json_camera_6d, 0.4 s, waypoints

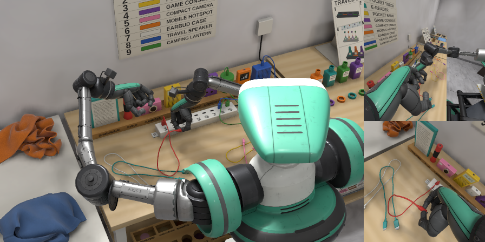R -1 38 1772, 7 96 26, -61 -17 77, 0, tips 17 34 107, 19 53 110, 7 45 63, -10 43 56, -22 42 51. L -105 -32 1589, 63 76 18, -51 58 -64, 12, tips 17 -28 106, 18 -66 108, 6 -43 75, -10 -40 67, -21 -39 60. Base. Camera 1324, 1 -74 -67
{"right": {"position": [-0.001, 0.038, 1.772], "rotation": [-0.788, 0.215, -0.577, -0.611, -0.167, 0.774], "gripper": 0.000, "thumb": [0.017, 0.034, 0.107], "index": [0.019, 0.053, 0.110], "middle": [0.007, 0.045, 0.063], "ring": [-0.010, 0.043, 0.056], "little": [-0.022, 0.042, 0.051]}, "left": {"position": [-0.105, -0.032, 1.589], "rotation": [0.588, -0.307, -0.749, -0.511, 0.577, -0.637], "gripper": 0.012, "thumb": [0.017, -0.028, 0.106], "index": [0.018, -0.066, 0.108], "middle": [0.006, -0.043, 0.075], "ring": [-0.010, -0.040, 0.067], "little": [-0.021, -0.039, 0.060]}, "base": [0.000, 0.000, 0.000]}

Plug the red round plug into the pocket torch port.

{"right": {"position": [0.040, 0.029, 1.740], "rotation": [-0.816, -0.183, -0.549, -0.572, 0.106, 0.814], "gripper": 0.000, "thumb": [0.019, 0.042, 0.102], "index": [0.021, 0.041, 0.102], "middle": [0.007, 0.045, 0.062], "ring": [-0.010, 0.043, 0.056], "little": [-0.021, 0.042, 0.050]}, "left": {"position": [-0.030, -0.028, 1.629], "rotation": [0.587, -0.308, -0.749, -0.508, 0.580, -0.637], "gripper": 0.011, "thumb": [0.017, -0.028, 0.106], "index": [0.018, -0.066, 0.108], "middle": [0.006, -0.043, 0.075], "ring": [-0.010, -0.040, 0.067], "little": [-0.021, -0.039, 0.060]}, "base": [0.000, 0.000, 0.000]}
